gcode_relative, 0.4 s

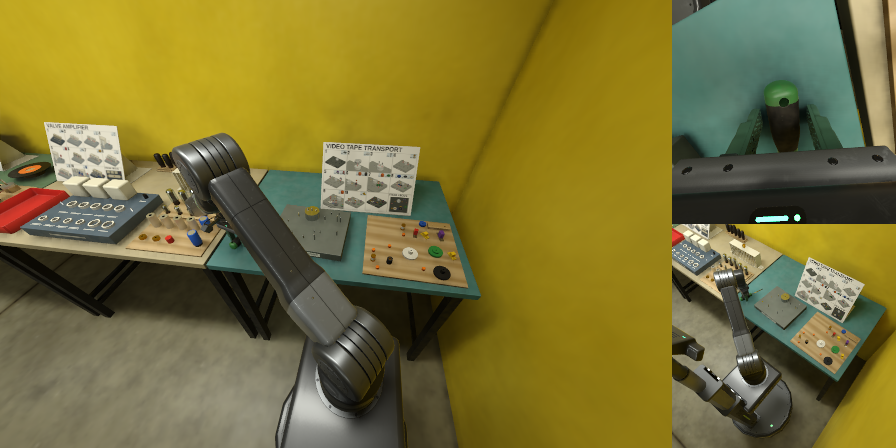R 460 487 855, 0 0 -100, 29 96 0, 50. Base. Head 8 43. Camera -87 15 1527, 72 10 -69, 14 -99 0

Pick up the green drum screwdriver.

G91 G1 X0.0 Y-0.5 Z-0.5 A-0.1 B0.1 C0.0 S9.8
